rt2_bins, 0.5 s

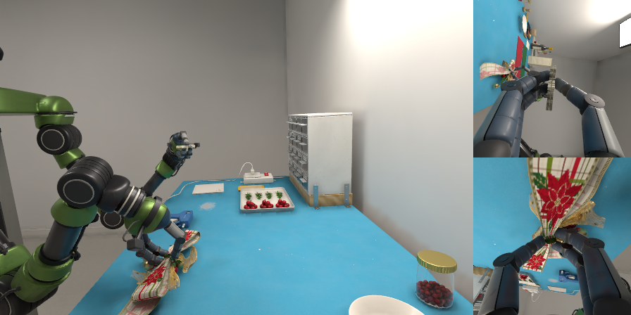R 623 -262 62, 15 32 -93, -98 -4 -18, 9, tips 0 -18 145, 12 11 147, -12 5 147. L 610 100 262, 45 -89 2, 3 4 100, 1, tips 0 9 144, 12 -8 146, -12 -9 146. Camera 808 -790 364, -3 99 -17, 100 2 -6

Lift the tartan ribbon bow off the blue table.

0 128 128 128 128 128 128 255 128 132 125 128 124 126 128 124 125 128 128 128 128 128 128 254 128 128 128 128 128 128 128 128 128
